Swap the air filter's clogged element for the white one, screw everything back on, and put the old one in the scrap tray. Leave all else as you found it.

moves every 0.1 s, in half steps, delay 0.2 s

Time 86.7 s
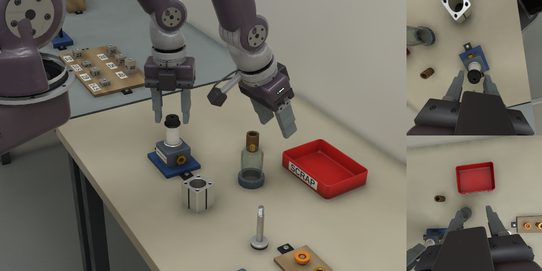C530 R537644505532592523558500418053e489530472 L485655532500600500400500501046e442543520

L498498500500388500500
L496498499498388500500
L496498501498390500500
L498496502498390498500
L498496500498388498500
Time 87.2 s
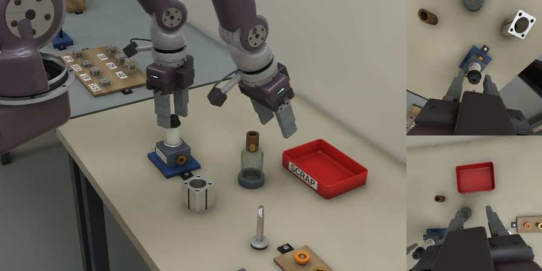C530 R537644505532592523558500418053e489530472 L485655532500600500449500414046e442543520

L496498499498388500500
L496500499498390500500
L498498500498390500500
L498498500498390500500
L498498500498388498500
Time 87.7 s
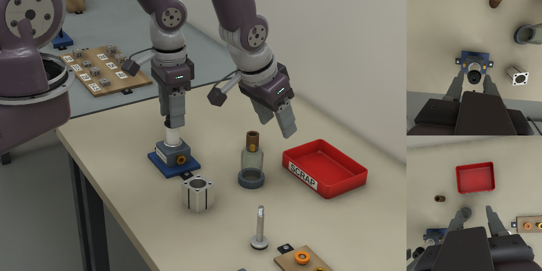C530 R537644505532592523558500418053e489530472 L485655532500600500548500412046e442543520

L496498499498388498500
L496496499498390500500
L496498499498390500500
L498498500498388498500
L498498500498390498500
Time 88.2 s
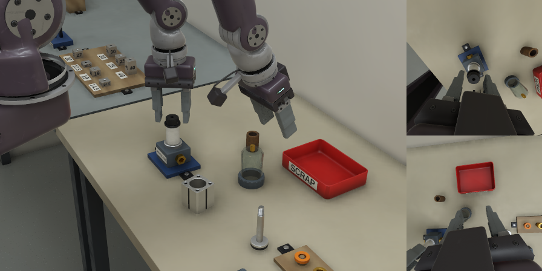C530 R537644505532592523558500418053e489530472 L485655532500600500600500498046e442543520

L496498499498390500500
L496498499498390500500
L498498500498396500500
L498498500498436500500
L496498501500476500500
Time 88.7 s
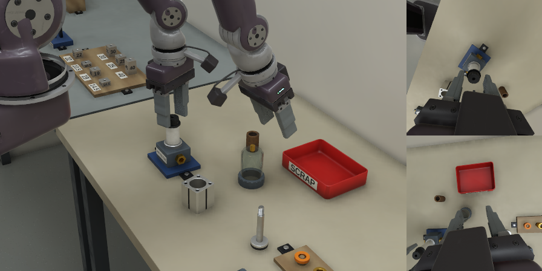C530 R537644505532592523558500418053e489530472 L485655532500600500554500584046e442543520

hold
L498498500500500498460
L498498500500500498460
L496498499500500500463
hold
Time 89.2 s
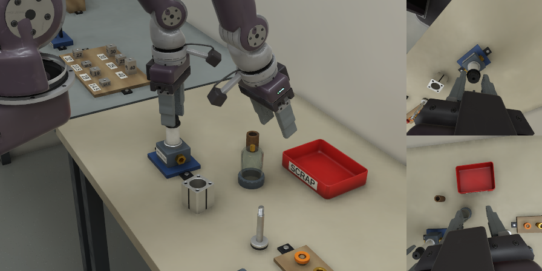C530 R537644505532592523558500418053e489530472 L485655532500600500536500593025e442543520

L498498502500508500500
L498498502502548500500
L498498502502588500500
L498498502502608500500
L498498502502612500500
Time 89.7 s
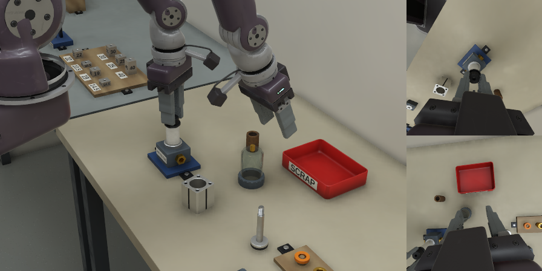C530 R537644505532592523558500418053e489530472 L485655532500600500557500582023e442543520

L498498502502614500500
L498498502502612498500
L498498502504612499500
L500498502504612499500
L500498502502612500500
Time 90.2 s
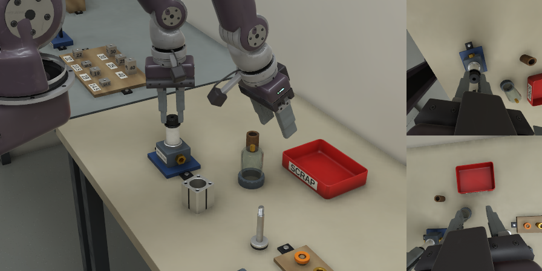C530 R537644505532592523558500418053e489530472 L485655532500600499600500493023e442543520

L500498502502612500500
L500498502504612501500
L500500502504612499500
L500500502504612499500
L500498502504612499500
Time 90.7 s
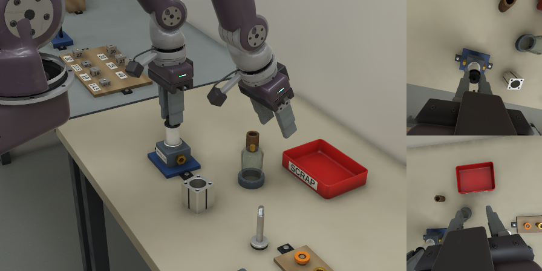C530 R537644505532592523558500418053e489530472 L484655532500600499544499410023e442543520

L500498502504612501500
L500500500504614501500
L500500500504612499500
L500500500502612498500
L500500500502612498500
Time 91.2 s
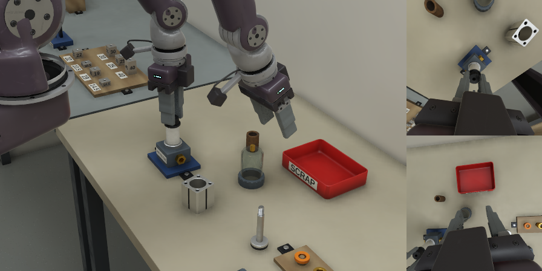C530 R537644505532592523558500418053e489530472 L484655532499600499445499417023e442544520

L500500500502612498500
L500500500502612498500
L498500500502610498500
L498500500502610498500
L498500500502612498500
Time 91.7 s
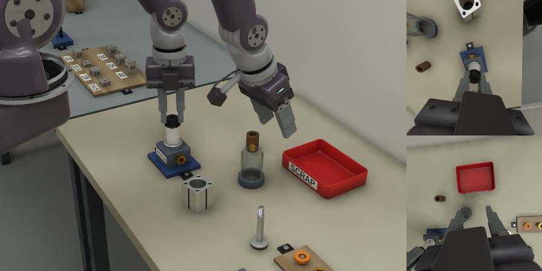C530 R537644505532592523558500418053e489530472 L485655532499600499400499506023e442544520

L498500500502612498500
L498500500502604498500
L498500500502564498500
L498500500502524498500
hold
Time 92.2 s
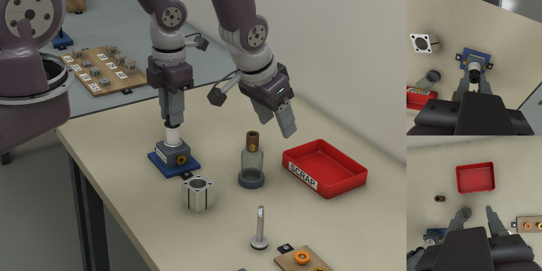C530 R537644505532592523558500418053e489530472 L485655532500600499449500586023e442544520

L498500500500500500500
hold
hold
L498500500500498500523
hold
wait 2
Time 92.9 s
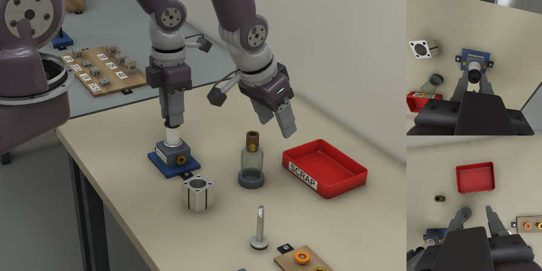C530 R537644505532592523558500418053e489530472 L485655532500600500454500589044e442544520

L496496501500492500500
L496498501500454500500
L498500500498412500500
L498500500498392500500
L498500500498388500500
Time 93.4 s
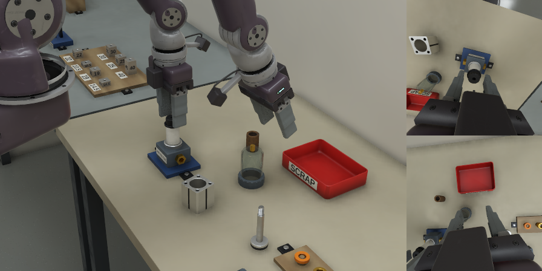C530 R537644505532592523558500418053e489530472 L485655532500600500441500581046e442544520

L498500500498390498500
L496500499498390498500
L496498499498388500500
L498500500498388500500
L498500500498390500500
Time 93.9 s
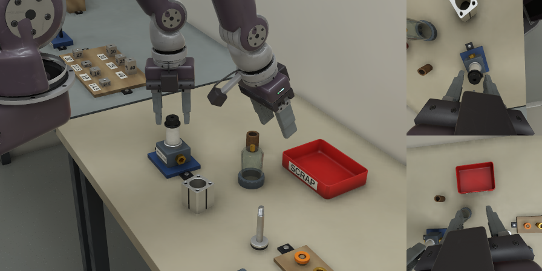C530 R537644505532592523558500418053e489530472 L485656532501600500400501492046e442544520

L496500499498388500500
L496500499498388500500
L498500500498390500500
L498500500498390500500
L498500502498390500500
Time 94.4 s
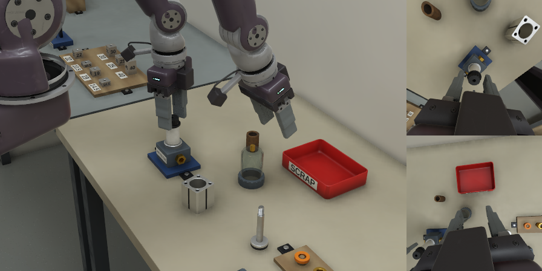C530 R537644505532592523558500418053e489530472 L485656532500600500458500409046e442544520

L496500501498388500500
L496500499498388500500
L498500500498388498500
L498500500498388498500
L496498499498390500500
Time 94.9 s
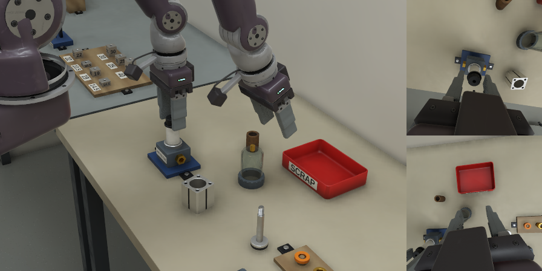C530 R537644505532592523558500418053e489530472 L485657532500600500557500418046e442545520

L496500499498390500500
L498500500498390500500
L498500500498388500500
L498500500498388498500
L496500499498388498500
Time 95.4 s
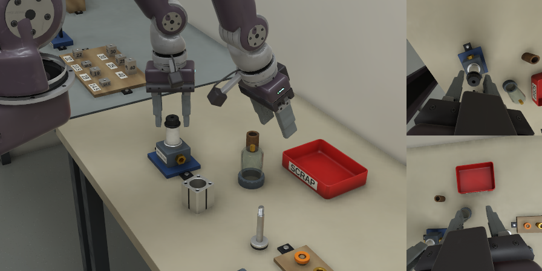C530 R537644505532592523558500418053e489530472 L485657532500600500600500508046e442546520

L496500499498390500500
L498500500498398500500
L498498500500436500500
L496498499500476500500
hold
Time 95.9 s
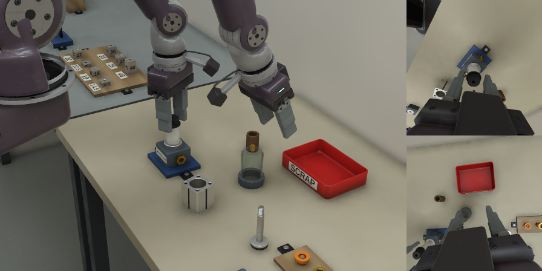C530 R537644505532592523558500418053e489530472 L485658532500600500545500589046e442546520

L498498502500500498460
L498498502500502498460
L496498499500502500460
hold
hold
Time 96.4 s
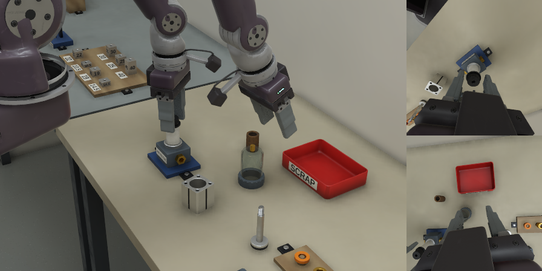C530 R537644505532592523558500418053e489530472 L485658532500600500536500593046e442546520

L498498500500500500460
hold
hold
L498498502500508500500
L498498502502546500500
L498498502502588500500
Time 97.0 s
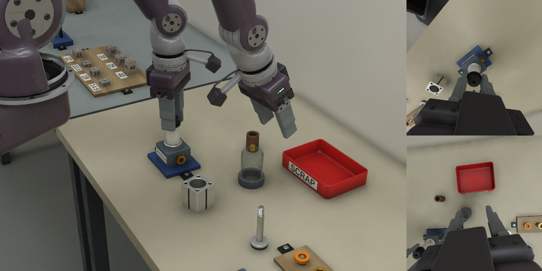C530 R537644505532592523558500418053e489530472 L485658532500600500536500593032e442546520

L498498502502606498500
L498498502502610498500
L498498502502612498500
L498498502504612499500
L500498502504612499500
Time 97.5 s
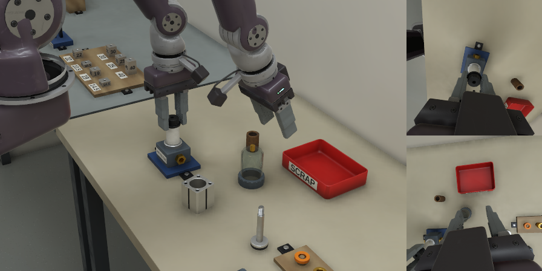C530 R537644505532592523558500418053e489530472 L485658532500600499590500544032e442546520

L500498502502612498500
L500498502502612500500
L500498502502612500500
L500498502502610498500
L500498502504612499500
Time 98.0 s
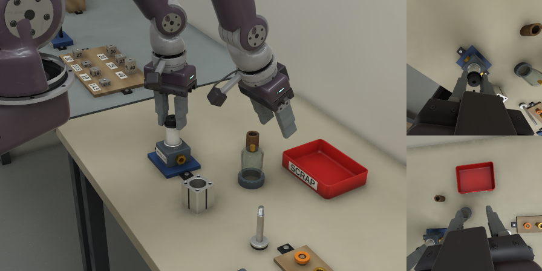C530 R537644505532592523558500418053e489530472 L484658532500600499583500444032e442546520

L500498502504612499500
L500498502504612501500
L500500502504612501500
L500500500504610499500
L500500500504610499500
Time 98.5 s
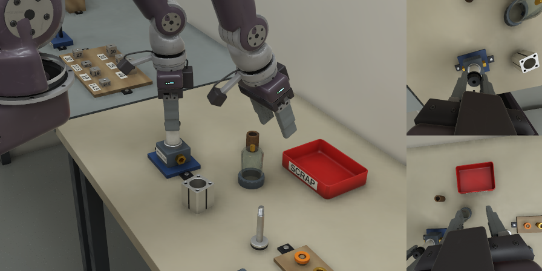C530 R537644505532592523558500418053e489530472 L484658532500600499493499400032e442546520

L500500500504612499500
L500500500504612499500
L500500500504612499500
L500500500502612498500
L500500500502610498500
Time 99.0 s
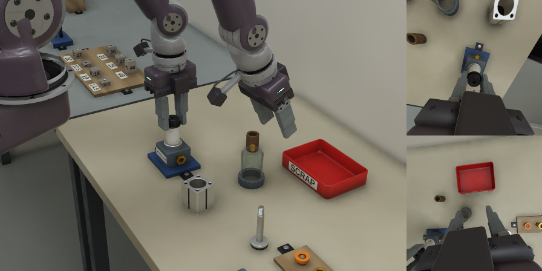C530 R537644505532592523558500418053e489530472 L484658532499600499410499456032e442546520

L500500500502612498500
L500500500500612498500
L498500500500610498500
L498500500502604498500
L498500500502564498500
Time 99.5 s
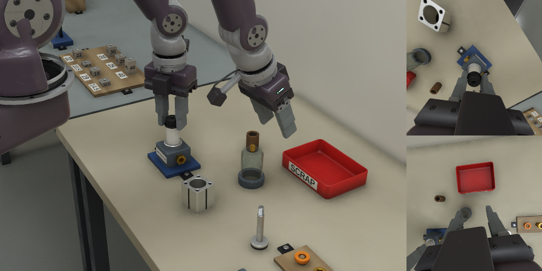C530 R537644505532592523558500418053e489530472 L485658532499600500417500555032e442547520

L498500500500524500500
hold
hold
L498500500500498500514
hold
